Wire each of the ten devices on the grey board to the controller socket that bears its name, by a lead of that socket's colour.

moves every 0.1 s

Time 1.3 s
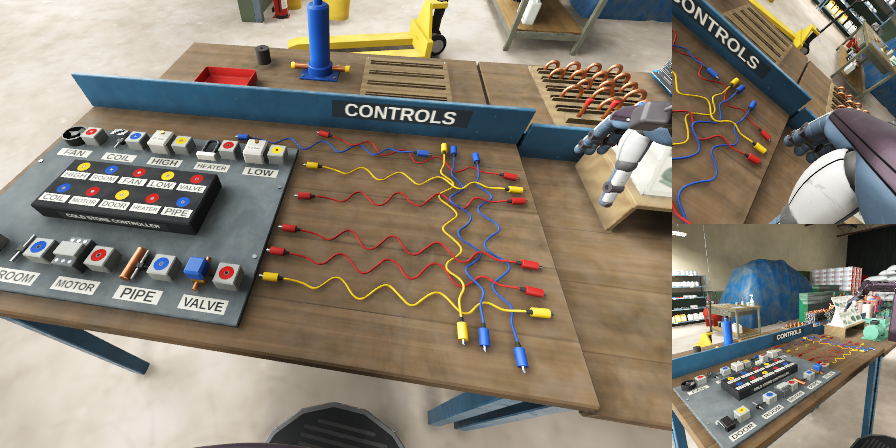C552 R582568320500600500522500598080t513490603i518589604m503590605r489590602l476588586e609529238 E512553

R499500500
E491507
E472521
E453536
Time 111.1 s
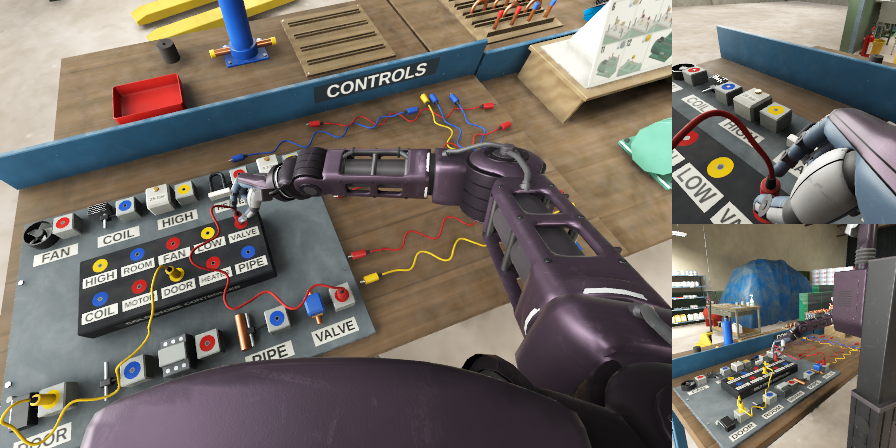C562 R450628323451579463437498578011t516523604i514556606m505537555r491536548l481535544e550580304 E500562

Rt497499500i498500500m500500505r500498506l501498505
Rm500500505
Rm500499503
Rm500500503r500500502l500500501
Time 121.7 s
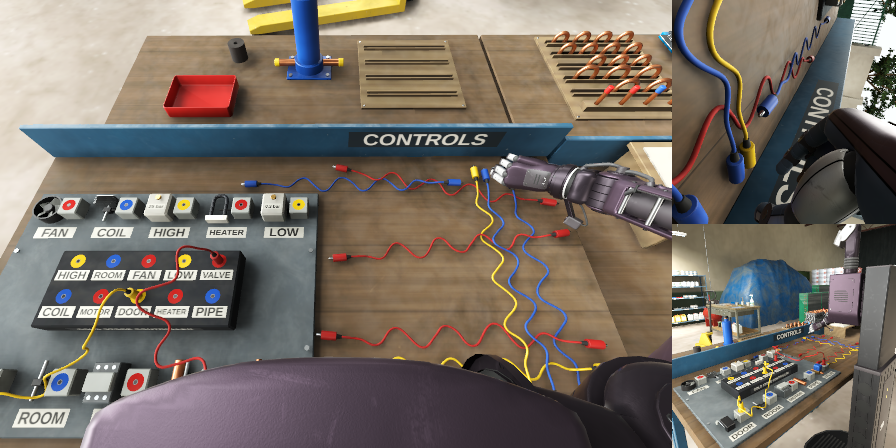C562 R591636352504560580400500505016t513519604i513559605m506536562r492534555l482533550e604565267 E500562

hold
hold
hold
R492508503498500500500t500502500i500498500
R487517507496500500500t500507499i500494499m500500499r500500499l500500499
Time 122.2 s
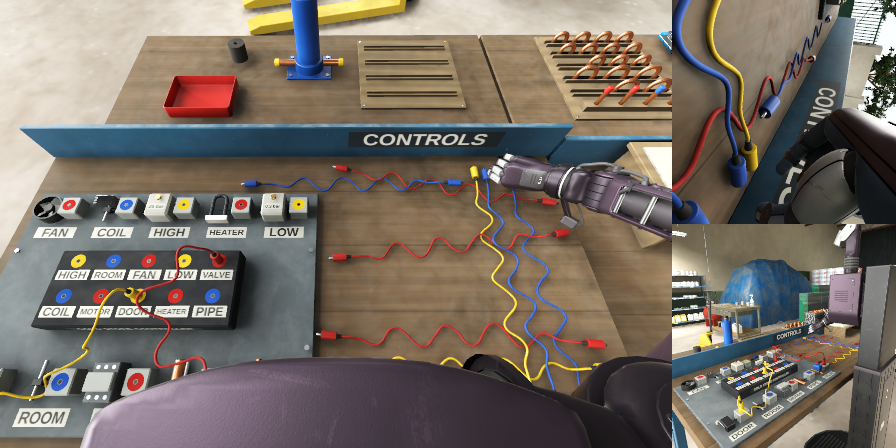C562 R589638353504561579400500506014t513520604i513558605m506536562r492534555l482533550e603566268 E500562

R488521508t500502500i500499500m500500501r500499500l501500500
R494520506t500506499i500495499m500500499r500500499l500500499
R502511502t500500501i500499500m500500501r500500501l500500501
R508504499t500505499i500495499m500500499r500500499l500500499
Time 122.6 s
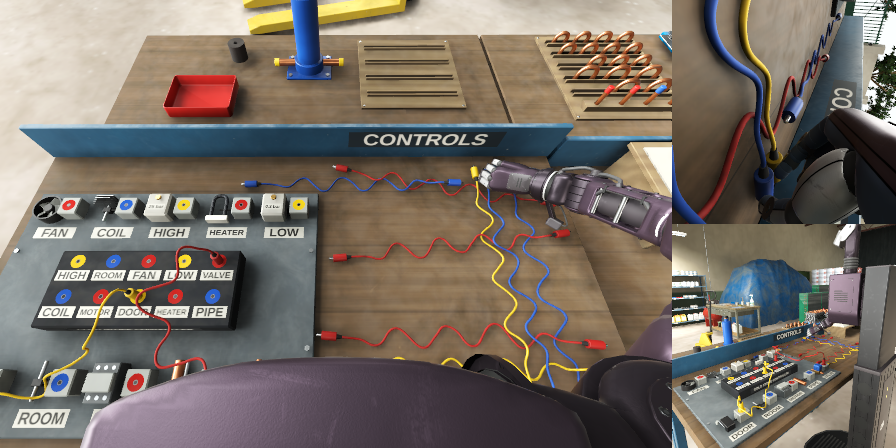C562 R588644355504563578400500506008t513525604i513554605m506536562r492534555l482533550e599571273 E500562

R509502499t500497501i500502501m500500501r500500501l500500501
R507505499
R504507499i500504501
R502507499
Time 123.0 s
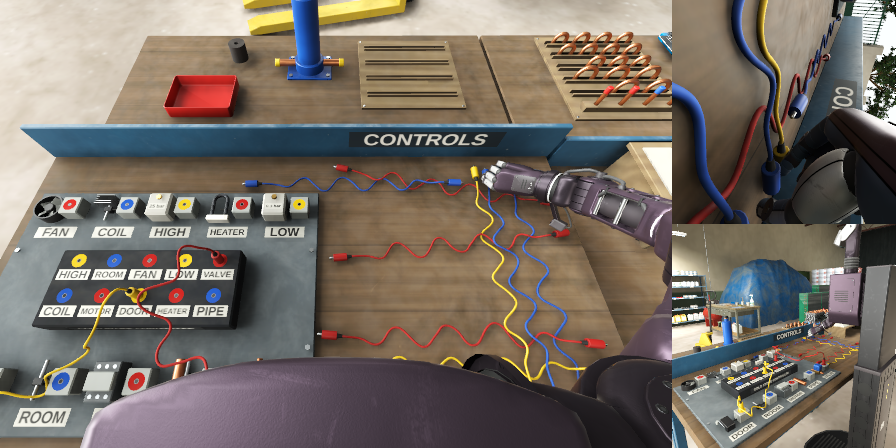C562 R591646355504563578400500505013t513522605i512560606m506536562r492534555l482533550e598573274 E500562

R502507500
Ri500498500
hold
hold
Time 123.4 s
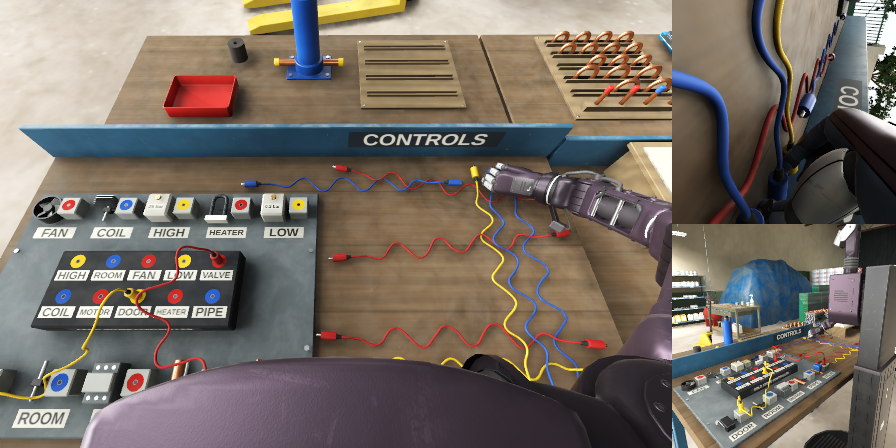C562 R591647355504563578400500506012t513522605i513557606m506536562r492534556l482533550e597574274 E500562

hold
hold
hold
R497499500501506500500
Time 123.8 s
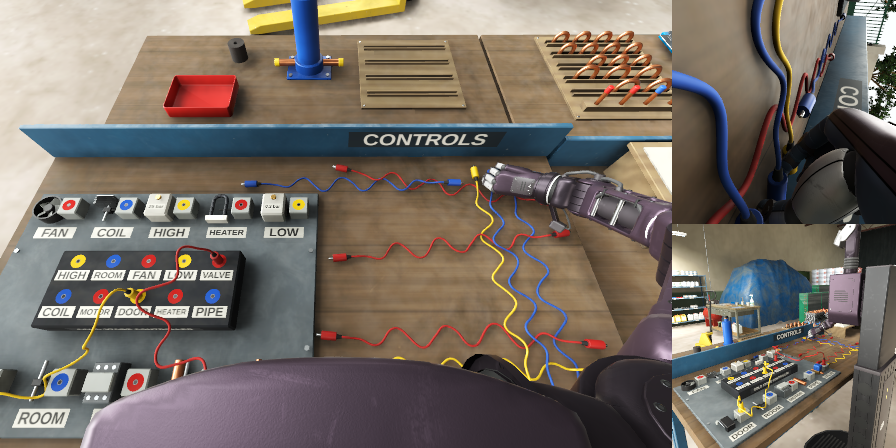C562 R591647355505563578400500506012t513522605i513557606m506536562r492534556l482533550e597574274 E500562

R496499500501512500500t500506500i500494500
R497499499501510500500
Rt500506500i501493500
Rt500506500i501493500
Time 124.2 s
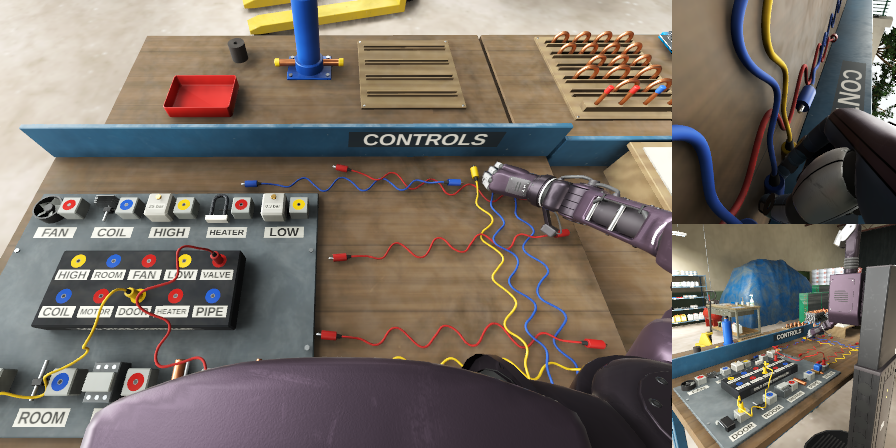C562 R591647355513562577402500517005t513526605i513552606m506536562r492534556l482533550e599573271 E500562

Rt500504499i501495499
Rt501508497i501491497m500500498r500500498l500500498
Rt502513495i502487494m500500497l501500498
Rr500500497
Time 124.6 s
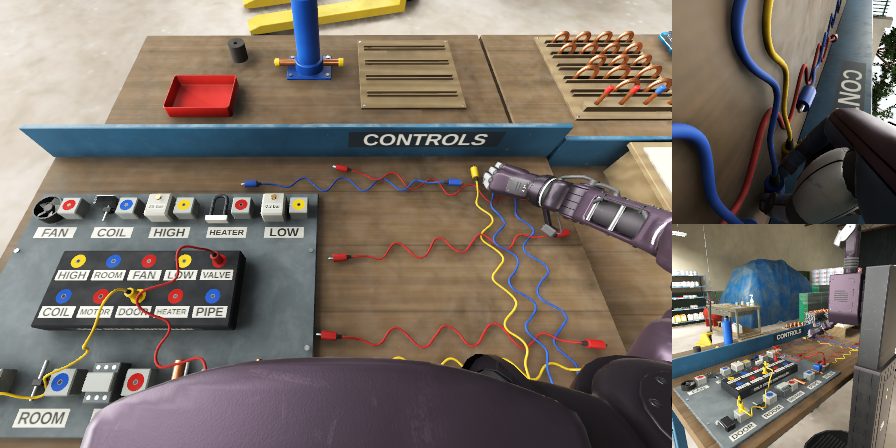C562 R591647355513562577401500517004t513527605i513551605m506536560r492534554l482533549e599573271 E500562

R498498499t501514496i502487496m500500497l501501498
R498491499i502487496m500500497r500500498
R499482500r500500498l500500498
R500473500m500500497r500500498l500500498
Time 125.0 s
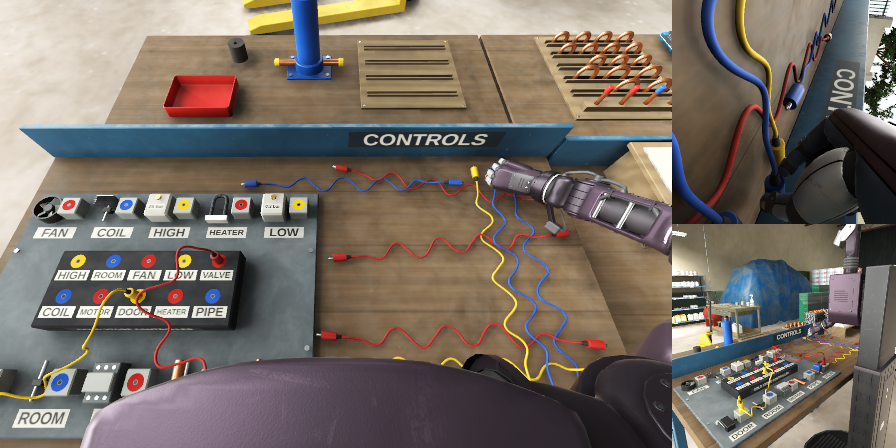C562 R591643355513562577401500517003t512528605i513551606m506537557r492534551l482533547e601571270 E500562

R499467500
R499464499t502513496m500500497r500500498l500500498
R499464499
R499471499
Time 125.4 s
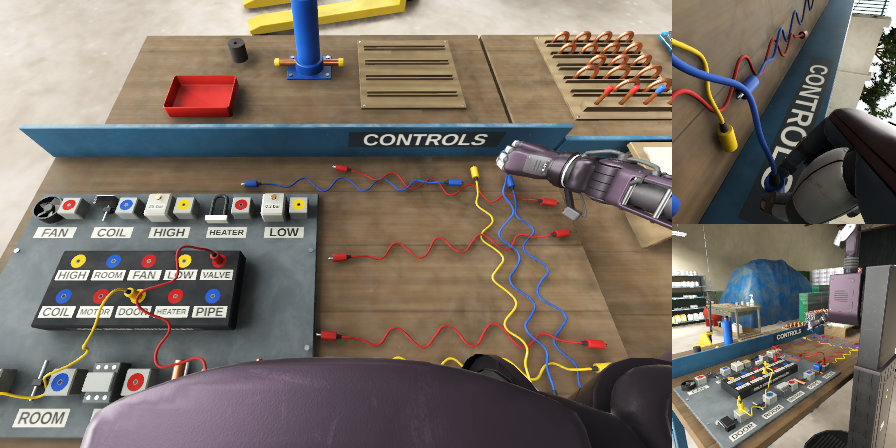C562 R591628355514562577402500517003t513528605i513551606m506537554r492534549l482533545e605561266 E500562

R499480500m500501498r500501498l500501499
R499490500
hold
hold
R499499500r499501499l500501499
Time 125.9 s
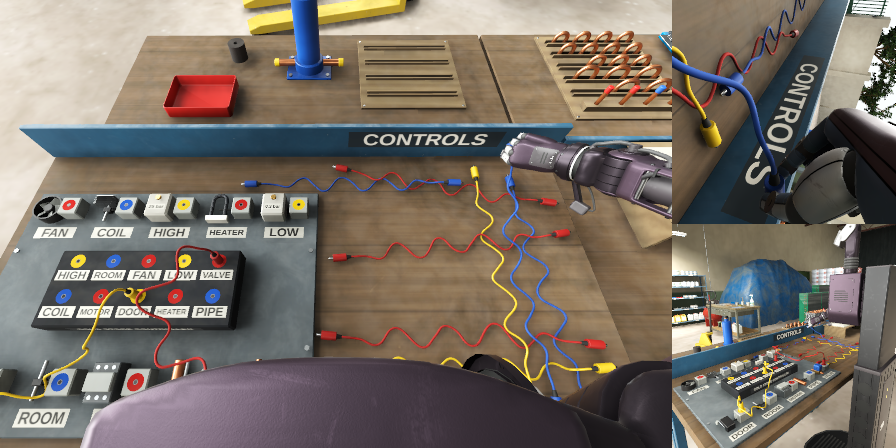C562 R591625355513562577401500517004t513528605i513551606m506538553r492535548l482534544e607558264 E500562

B499501500
B497507500
B492519500
B486533500
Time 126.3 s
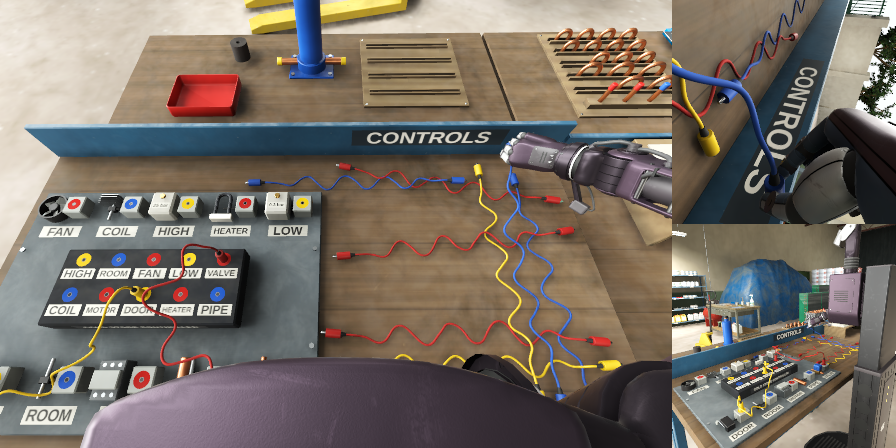C562 R589625355513562577401499517004t513528605i513551606m506538553r491535547l482535543e606558264 E500562

R495496497500500499500 B481544501
B477552501
B475556501
B475557500
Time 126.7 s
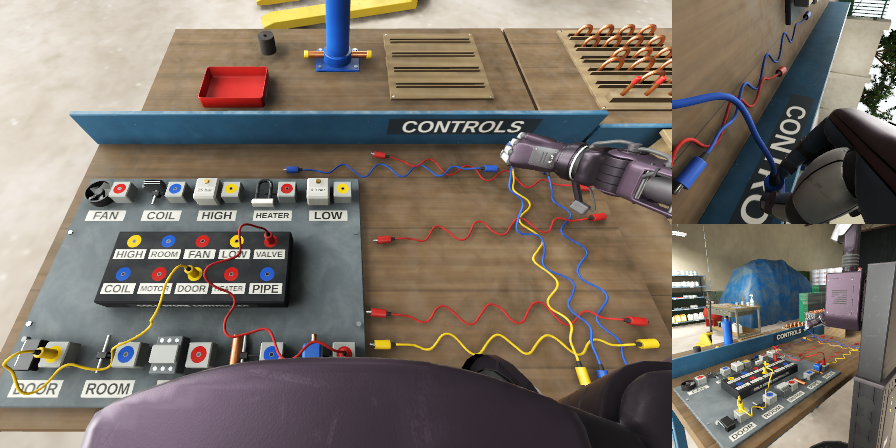C562 R591624355514562577401500517004t513528605i513551606m506538553r491535547l482535543e610558266 E500562

B478553500
B480546500
B485534501
B490522501
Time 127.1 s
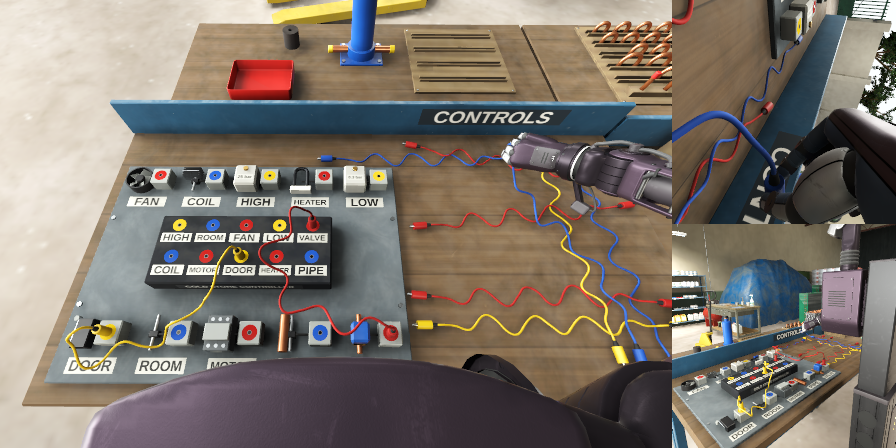C562 R592624355514562577401500517004t513528605i513551606m506538553r491535547l482535543e610558265 E500562

hold
hold
hold
hold
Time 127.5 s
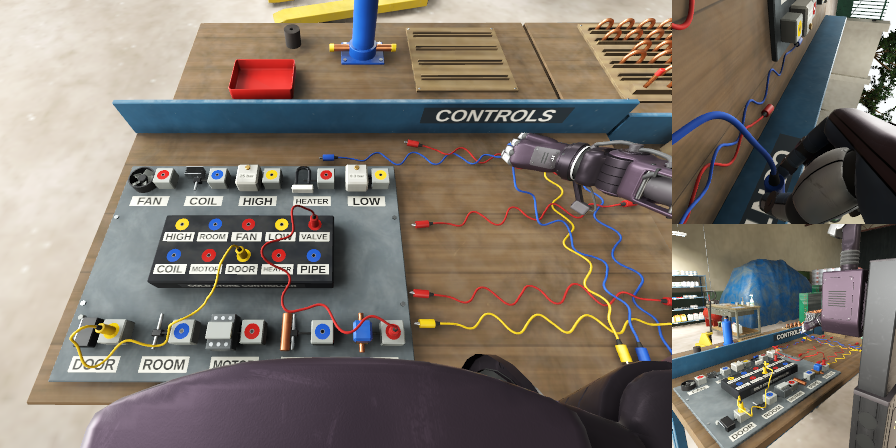C562 R591625355513562577401500517004t513528605i513551606m506538553r491535547l482535543e606558264 E500562

hold
hold
hold
hold
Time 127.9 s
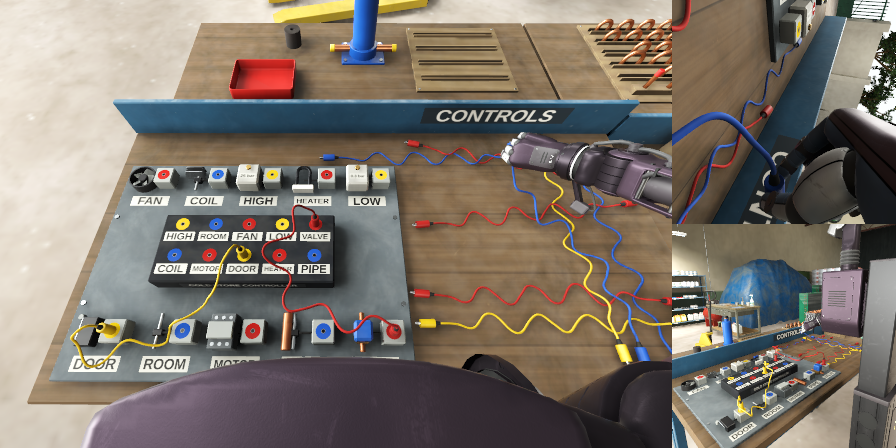C562 R591624355513562577401500517004t513528605i513551606m506538553r491535547l482535543e607558264 E500562

hold
hold
R498499498
R492496493
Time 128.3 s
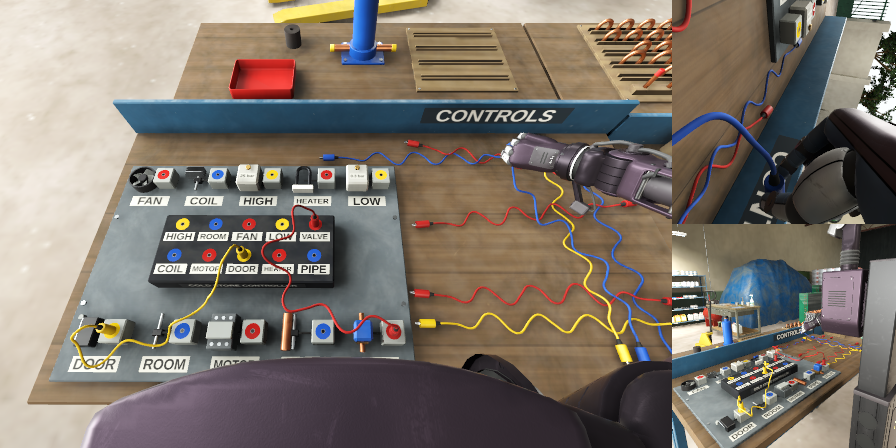C562 R590624355514562577401500517004t513528605i513551606m506538553r491535547l482535543e607558264 E500562

R484493487499499501500
R475489478497496504500
R469485472494492508500
R462483466490488511500
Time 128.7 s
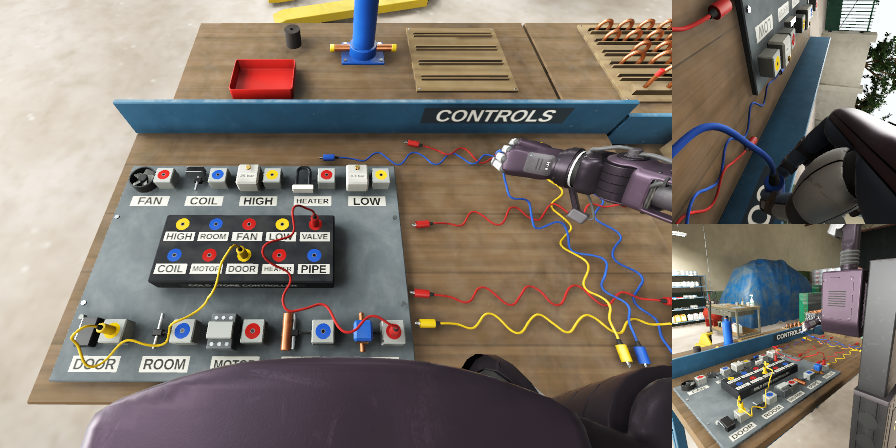C562 R580620345503567574401493510004t513528605i513551606m506538553r491535547l482535543e609554259 E500562

R458482463486484513500
R456483461481480514500
R455485461477478514500
R455489462475477511500
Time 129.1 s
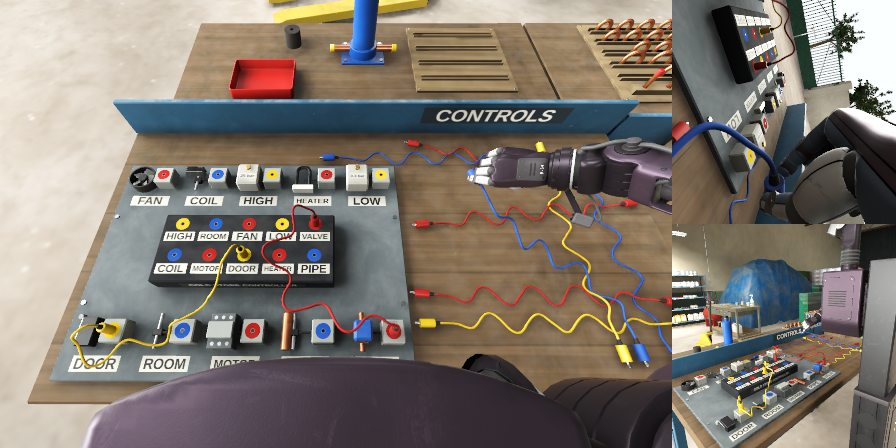C562 R561614329471581550404474488004t513528605i513551606m506538553r491535547l482535543e610550257 E500562

R454491463473476508500
R453493464471475503500
R454496465471475499500
R453498465472476494500
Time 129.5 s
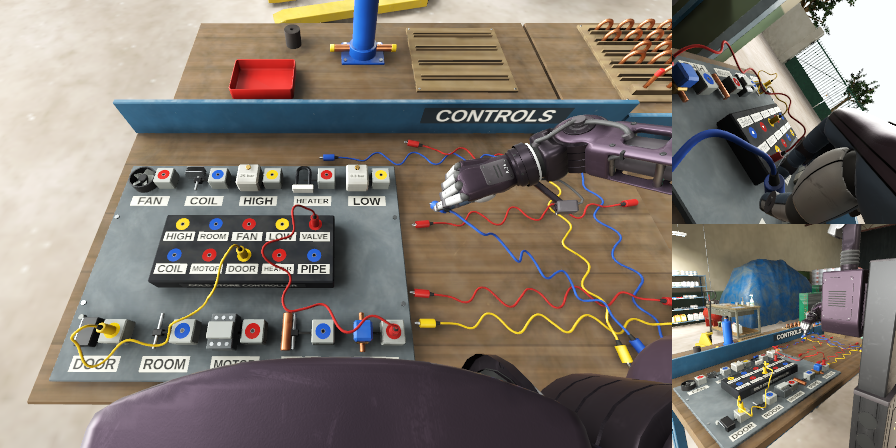C562 R542612313459591503413462469004t513528605i513551606m506538553r491535547l482535543e605547269 E500562

R453499465474476490500e474499544
R451499463476476486500e468503545
R450500462479476482500e459501548
R447500460482477478500
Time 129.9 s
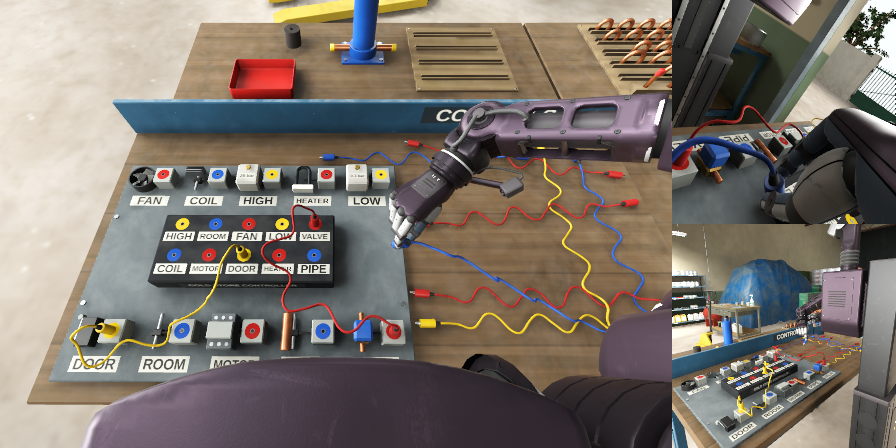C562 R522612297486592463419468452004t513528605i513551606m506538553r491535547l482535543e592546289 E500562

R445501458486478476500
R444505456490480475500
R447510457495482476500
R452519459498485478500e416508527
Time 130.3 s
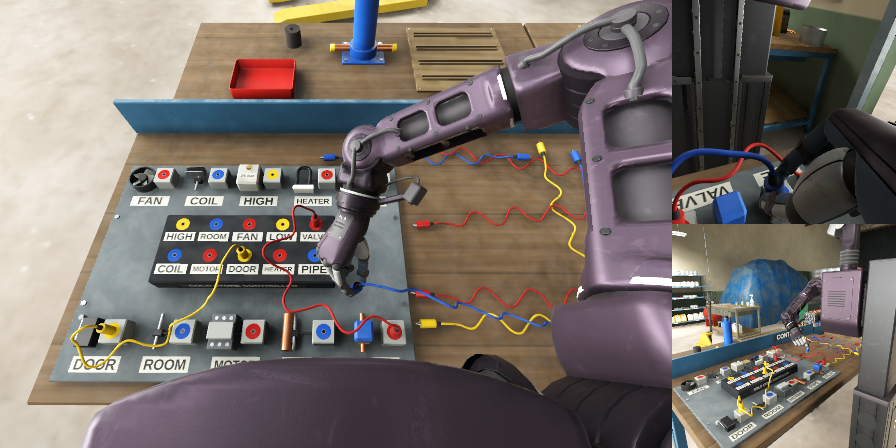C562 R502615279530583453427488432004t513528605i513551606m506538553r491535547l482535543e561543308 E500562

R459526464501488482500
R470530473501492488500t503513496r500501500e453537504
R479530482501495493500t501513496i502486495e475542499
R489522490501498497500e490533497
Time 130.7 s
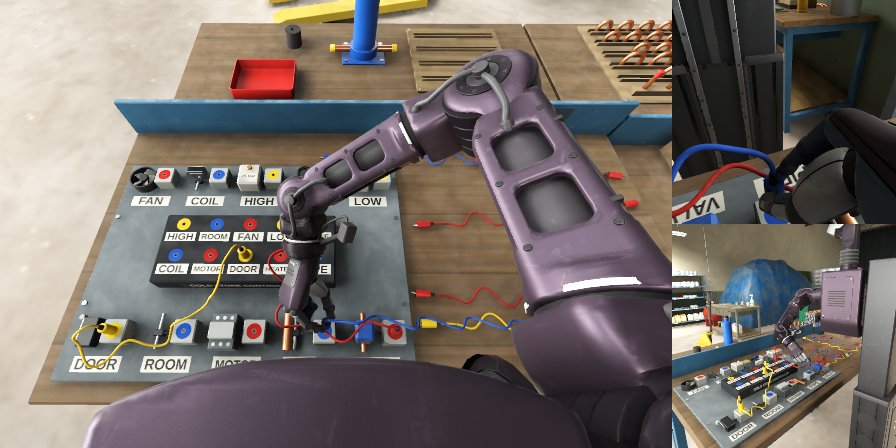C562 R491627269548577458434500425004t513528605i513551606m506538553r491536547l482535543e539556312 E500562

R494514494e496520497
R497507497
hold
hold
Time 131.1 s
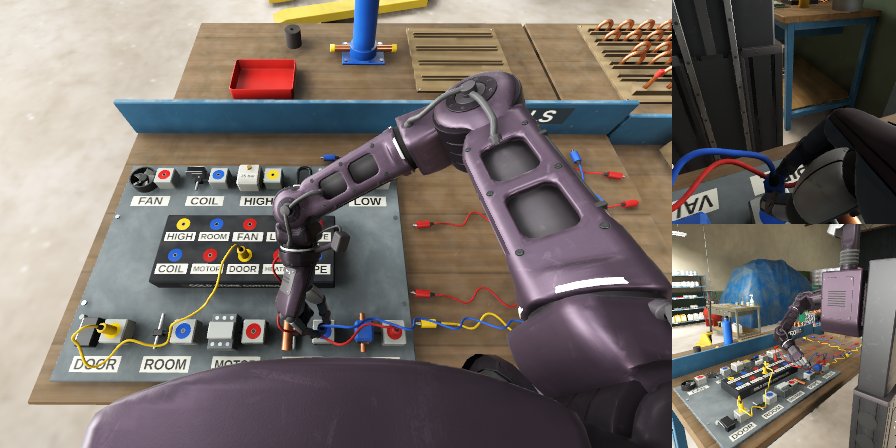C562 R490630268548577458434501425004t512528605i513551606m506538553r491536547l482535543e537562311 E500562

hold
hold
hold
R500500500
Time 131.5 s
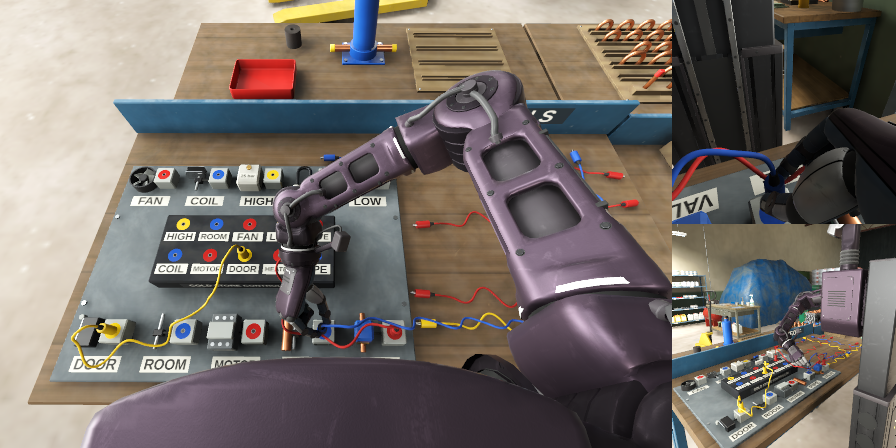C562 R490630269548577459434501425004t512528605i513551606m506538553r491536547l482535543e538561311 E500562

hold
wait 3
R499501499500500498500
R499502499500500496500e497505499
R499503499500500496500e500509498
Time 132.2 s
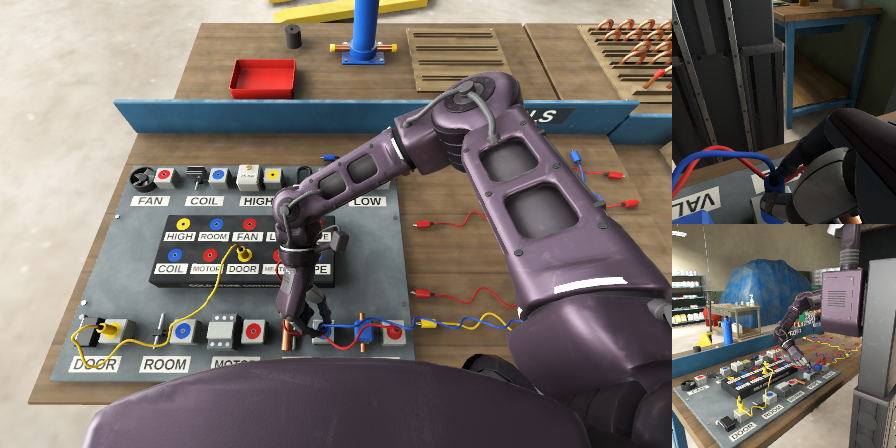C562 R490630269550576459434502425004t512528605i513551606m506538553r491536547l482535543e537562311 E500562

R499503499e502509498
R499503499
R499503499
R499503499
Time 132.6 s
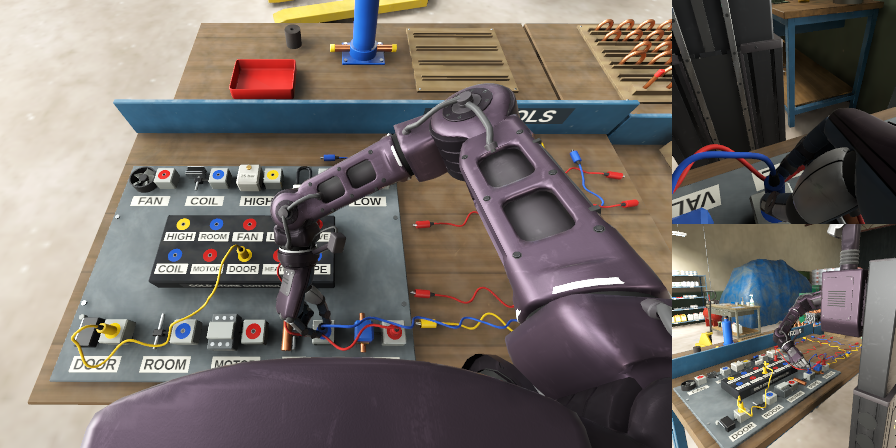C562 R490631269551575458434503425004t512528605i513551606m506538553r491536547l482535543e537565310 E500562

R500503499500501501500
hold
R500501500500500500500
hold
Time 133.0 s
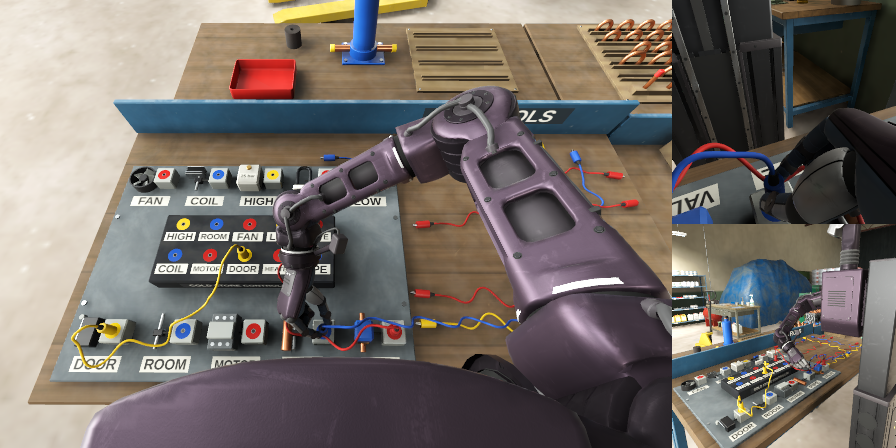C562 R490632269550575458434503425004t513528605i513551606m506538553r491536547l482535543e538565310 E500562

hold
R499501499501500499500t502516495i503484494
Rt502523491i504477490
R499502499t503524490i505476489
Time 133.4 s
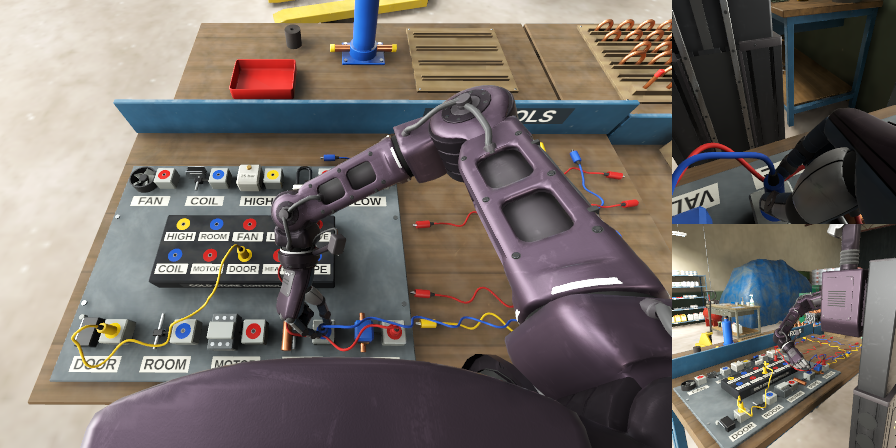C562 R490632269551575459434504425004t513528605i514551606m506538553r491536547l482535543e537565310 E500562

R500504499500500500500
R500505500499500501500
R500505500
hold
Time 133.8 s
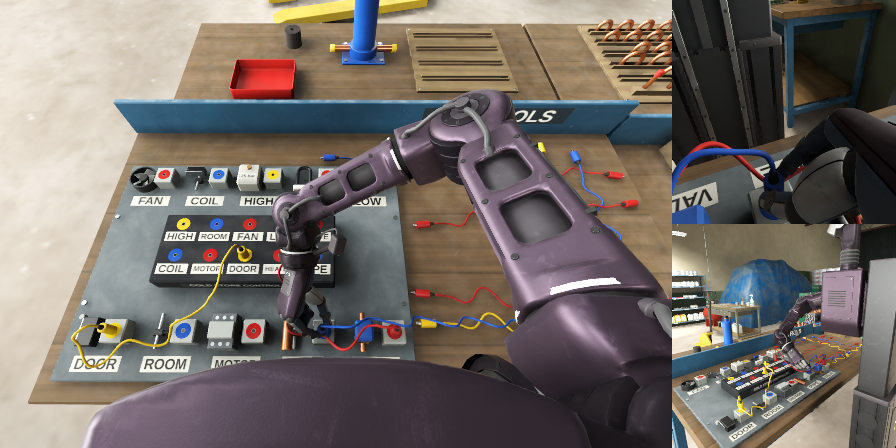C562 R490633269551575458434502425003t514528605i513550606m506538552r491536547l482535543e537566310 E500562

R500503500
hold
hold
R500500500
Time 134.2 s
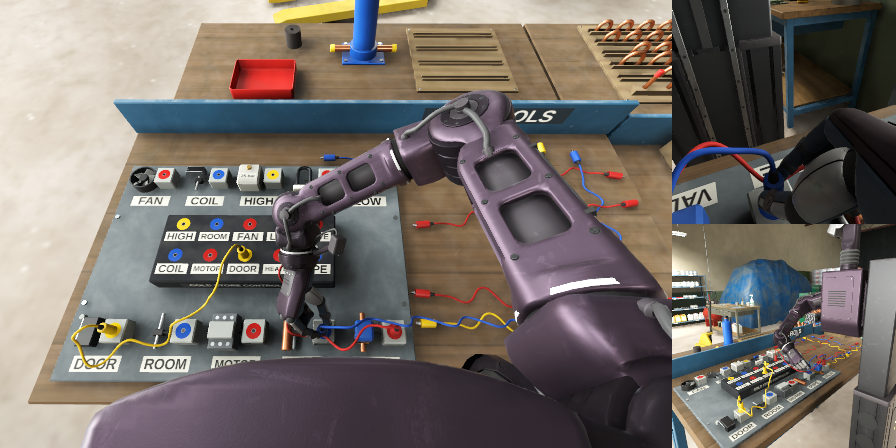C562 R490633269551575458434502425003t515528605i513550606m506538552r491536547l482535543e537566310 E500562

R499499500t500517494i503483493m500500502r500500501l500500501
R499499499t499504498i501496498m499499506r500499502l501498503
R499498500t499495500i500505500m499499508r500498507l500499504
R497493502499501500500t499494500i500506500r500499504l500499503
